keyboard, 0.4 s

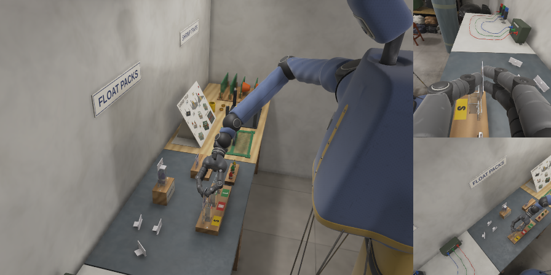R 23 925 1145, -29 47 -83, -95 -2 32, 0, tips 0 -10 176, 15 9 178, -15 9 178. Base. Camera 1103, 1 50 87, 100 -3 0

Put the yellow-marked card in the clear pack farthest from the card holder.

> d5 f2 w15 i4 l1
